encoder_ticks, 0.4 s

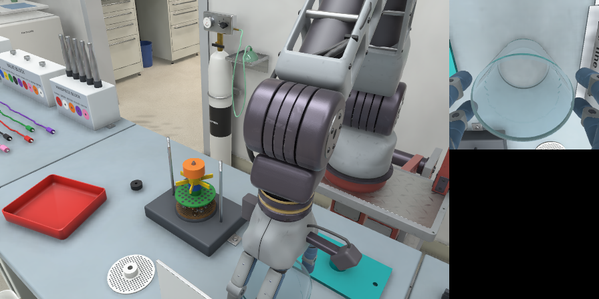R joints -8 22 105 0 53 7, 814 71 107, 0 -1 -100, 100 2 0, 109, tips 18 -63 146, 18 63 147, -18 62 147, -18 -63 146. Torso joints 355. Base. Camera 1080 207 511, -65 -54 -53, -64 77 0
1957,2298,3245,2044,2652,2129,109,18,-63,146,18,63,147,-18,62,147,-18,-63,146,355,0,0,2048

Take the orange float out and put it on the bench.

1957,2288,3237,2044,2670,2129,101,18,-57,146,18,57,146,-18,59,146,-18,-57,147,355,0,0,2048
